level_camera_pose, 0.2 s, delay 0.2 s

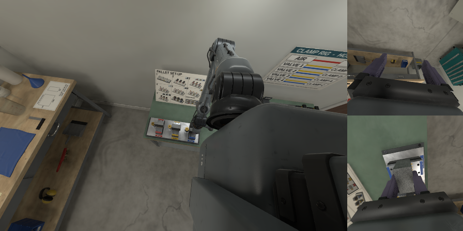R 157 850 218, 0 100 0, -16 0 -99, 40. L -247 693 -442, -39 91 -15, -3 -18 -98, 94. Base. Head -80 69. Camera 998, 0 93 36, 100 0 0
R539713304500600500484500401040 L438673140461591485497482402094 B500500500 E500500

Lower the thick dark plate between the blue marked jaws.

R538712305500600500484500401030
